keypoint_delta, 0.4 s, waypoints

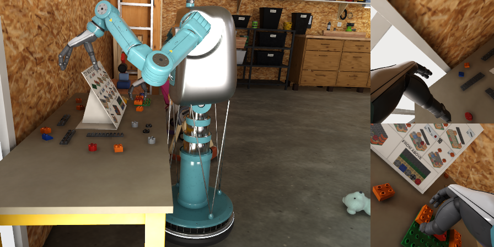R -262 459 1873, 0 100 0, -100 0 -6, 56, tips 15 11 124, 21 82 125, 4 82 125. L -382 182 1186, 0 100 0, 99 0 17, 96, tips 15 12 123, 21 -106 124, 4 -106 125. Base. Camera 1223, 1 31 95, 100 -5 0

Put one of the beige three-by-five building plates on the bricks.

R499483500504501500495501500t500500500i500500500m500500500 L500500500 B500500500
